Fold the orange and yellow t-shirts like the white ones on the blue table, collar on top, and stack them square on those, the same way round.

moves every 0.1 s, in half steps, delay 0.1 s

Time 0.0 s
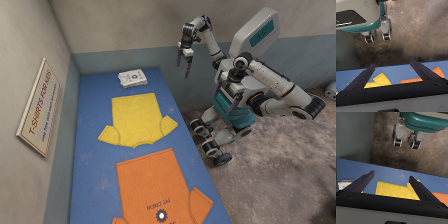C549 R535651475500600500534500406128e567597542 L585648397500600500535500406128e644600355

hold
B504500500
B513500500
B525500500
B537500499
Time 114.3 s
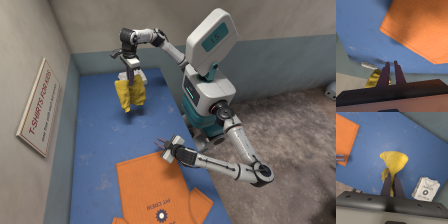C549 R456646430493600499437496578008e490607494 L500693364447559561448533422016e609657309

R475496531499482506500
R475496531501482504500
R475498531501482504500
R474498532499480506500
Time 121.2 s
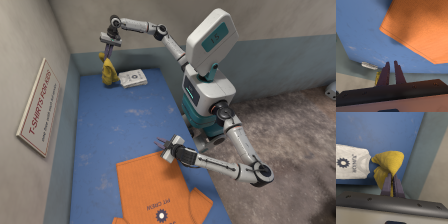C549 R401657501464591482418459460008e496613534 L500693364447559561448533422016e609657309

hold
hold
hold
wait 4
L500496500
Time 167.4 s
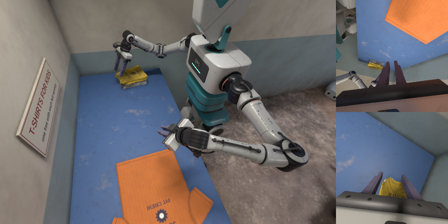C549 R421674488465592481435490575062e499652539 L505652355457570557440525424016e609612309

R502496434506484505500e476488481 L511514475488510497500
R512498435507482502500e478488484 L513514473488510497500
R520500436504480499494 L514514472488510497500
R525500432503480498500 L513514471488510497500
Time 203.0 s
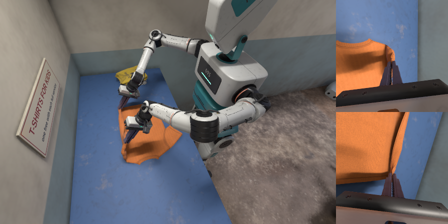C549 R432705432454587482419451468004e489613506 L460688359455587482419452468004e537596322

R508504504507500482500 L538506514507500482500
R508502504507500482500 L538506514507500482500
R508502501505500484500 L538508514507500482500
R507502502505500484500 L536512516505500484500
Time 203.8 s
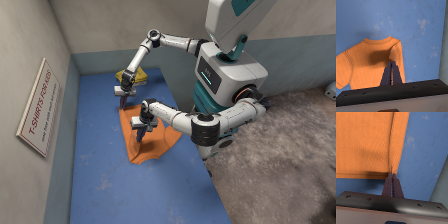C549 R436706433477597491410475464003e487611498 L476694365479597492409477464004e537599320

R507506502507500485500 L527526510505500486500
R507506502505500486500 L524526509505500486500e495510506
R506504501503500488500 L521526509503500488500e495512506
R506504501503500488500 L518526507503500490500e495518504
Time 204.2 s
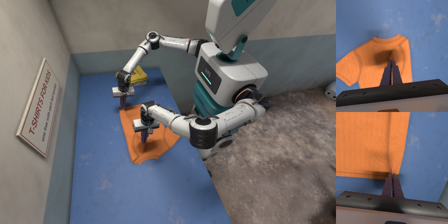C549 R437708434486599495408485464003e486612494 L482699367488599496408487464004e537601321

R507506502505500489500 L516526505505500489500e495520504
R507506502505500489500 L514526505504500492500
R504504502505500489500 L512526506504500492500
R503504500503500490500 L511522505502500493500
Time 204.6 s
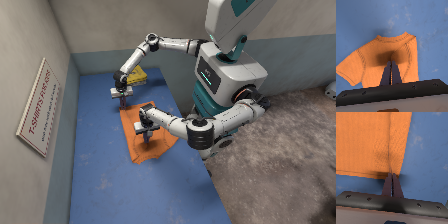C549 R438709434496600498407495463003e485614489 L485706369496600499407496463004e536606321

R503504500502500493500 L510520503502500493500
hold
R503500500
L500500500
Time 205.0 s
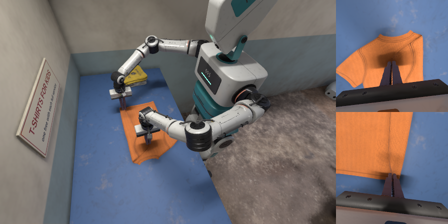C549 R439709434500600500407500463003e485615488 L487709369500600500407500463004e535609322

hold
hold
R501502502 L503502500
R502504503502500499500 L507504502
R505508504 L508506504
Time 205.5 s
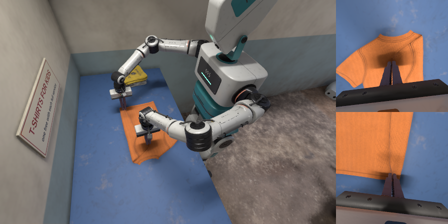C549 R439709434500600500407500463003e485615488 L487709369500600500407500463004e535609322

R504508502 L507508502
R504508502 L507510502
R504508502 L506510501
R501508502 L503510500
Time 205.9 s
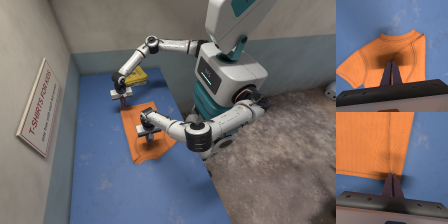C549 R440711435500600500407500463003e485616488 L489711370500600500407500463004e535610322

R500506500500500500510 L503508500500500500506
R500504500500500500506
L502504499
L500504500
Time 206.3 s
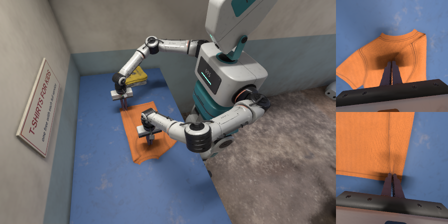C549 R440712435500600500407500463013e485616488 L489712370499600500407500463004e535610322

hold
hold
hold
hold
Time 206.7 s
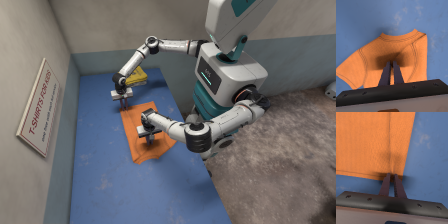C549 R440712435500600500407500463009e485616488 L489712370500600500407500463010e535610322

R500500500500500500506 L500500500500500500505
R503500500 L503500500
R503500500500500500511 L503500500500500500510
R504500502 L504502502
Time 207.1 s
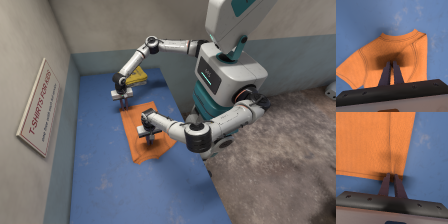C549 R440712435500600500407500463020e485616488 L489712370500600500407500463010e535610322

R504500502500500500505 L507502502499500498515
R507502502
R507502502500500500505 L506500501500500500505
Re499492498 L507500502
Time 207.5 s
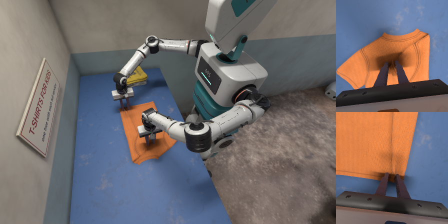C549 R442712436500600500407500463030e485616490 L491712371500600500407500463030e535610322

R504500502500500500504 L507500502500500500504
R507500502
R505500504 L504502502
R507500502 L507500502
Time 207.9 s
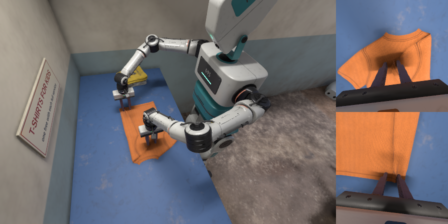C549 R443712436500600500407500463034e485614490 L492712371500600500407500463034e536610321

L507500502
R503500500
hold
hold
R503492500499500498500 L503492500500498500500
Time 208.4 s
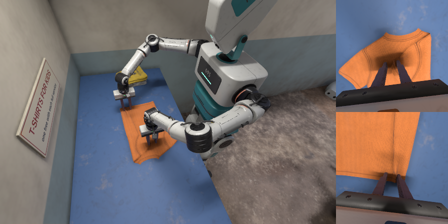C549 R443712436500600500407500463034e485614491 L493712372500600500407500463034e536610321

R506486501 L504486502
R510488503 L507488502
R514496505 L512494503
R520500507 L519498506
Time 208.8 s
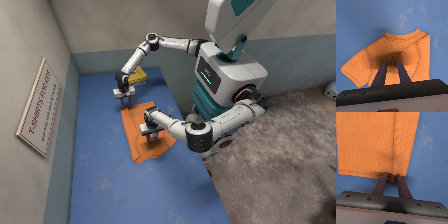C549 R445710437500600500407500463034e486613493 L494710372500600500407500463034e536608320

R524500509 L525500511e502488499
R531500512 L532500514
R536500516 L536500516
R538498514 L538500514
